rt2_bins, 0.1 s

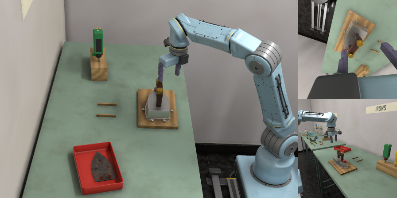R 468 -153 225, -1 -1 -100, 80 59 -1, 72. Base. Camera 665 1418 1165, -5 -83 -56, -100 2 6

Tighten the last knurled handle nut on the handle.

0 123 131 134 128 128 128 0 128 128 128
